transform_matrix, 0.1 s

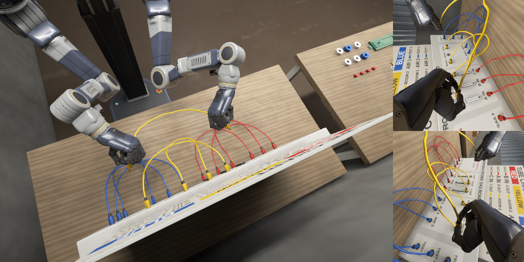R 613 -72 258, 73 -22 -65, 28 96 -2, 3, tips 18 34 107, 19 58 109, 6 45 62, -10 43 55, -22 41 51. L 608 275 256, 72 22 -65, -29 96 1, 2, tips 19 -35 107, 18 -59 108, 6 -45 62, -10 -43 56, -22 -42 51. Base. Camera 742 43 868, -24 20 -95, 39 92 9
right matrix: -0.631 0.275 0.726 0.613 0.168 0.961 -0.218 -0.072 -0.758 -0.015 -0.653 0.258; gripper: 0.003; thumb: 0.018 0.034 0.107; index: 0.019 0.058 0.109; middle: 0.006 0.045 0.062; ring: -0.010 0.043 0.055; little: -0.022 0.041 0.051
left matrix: -0.627 -0.287 0.725 0.608 -0.180 0.958 0.224 0.275 -0.758 0.010 -0.652 0.256; gripper: 0.002; thumb: 0.019 -0.035 0.107; index: 0.018 -0.059 0.108; middle: 0.006 -0.045 0.062; ring: -0.010 -0.043 0.056; little: -0.022 -0.042 0.051
base: 0.000 0.000 0.000

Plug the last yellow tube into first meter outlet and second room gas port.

right matrix: -0.639 0.152 0.754 0.647 0.094 0.988 -0.119 -0.032 -0.763 -0.005 -0.646 0.253; gripper: 0.000; thumb: 0.021 0.061 0.086; index: 0.024 0.033 0.089; middle: 0.007 0.045 0.062; ring: -0.011 0.044 0.055
left matrix: -0.640 -0.164 0.751 0.641 -0.104 0.986 0.127 0.290 -0.762 0.003 -0.648 0.250; gripper: 0.000; thumb: 0.018 -0.051 0.096; index: 0.022 -0.044 0.098; middle: 0.006 -0.046 0.061; ring: -0.011 -0.043 0.056; little: -0.022 -0.042 0.050
